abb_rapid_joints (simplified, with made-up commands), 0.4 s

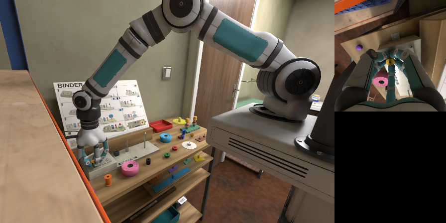R joints -41 57 82 0 42 112, 523 406 63, 0 0 -100, 33 -94 0, 21, tips 0 -18 147, 15 -9 147, 11 15 147, -8 17 147, -17 -8 147. Torso joints 784. Base. Camera -32 563 458, 68 -66 -31, -68 -73 7
MoveAbsJ [-41.1,56.7,81.7,0.2,41.6,111.6], v10, fine, tool0;
g_MoveTo 20.8;
Set_thumb [0.0,-17.9,146.9];
Set_index [15.2,-9.0,146.8];
Set_middle [11.4,14.6,147.0];
Set_ring [-7.8,17.1,146.9];
Set_little [-16.8,-7.6,147.4];
Set_torso [784.3];
Set_base [0.0,0.0,0.0];

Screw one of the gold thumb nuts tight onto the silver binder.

MoveAbsJ [-41.1,56.5,81.9,0.2,41.6,111.8], v10, fine, tool0;
g_MoveTo 32.9;
Set_thumb [0.0,-23.8,146.1];
Set_index [22.8,-8.5,146.1];
Set_middle [14.5,19.9,146.7];
Set_ring [-12.7,20.9,146.1];
Set_little [-22.6,-8.6,146.1];
Set_base [0.0,0.1,0.0];
